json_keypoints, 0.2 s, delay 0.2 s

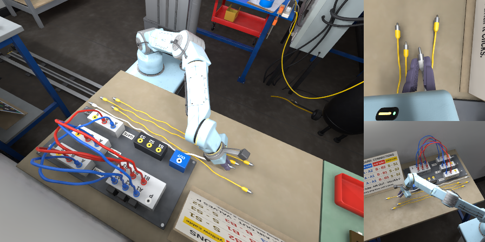R 529 591 60, -5 64 -77, 98 19 9, 12. Camera 833 500 665, -54 -17 -82, -43 90 9
{"arm": {"points": [535.0, 514.4, 151.9, 513.5, 587.8, 58.1, 544.5, 593.8, 61.1]}}

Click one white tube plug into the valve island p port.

{"arm": {"points": [552.5, 502.7, 199.5, 541.4, 554.5, 91.0, 565.7, 564.7, 96.7]}}
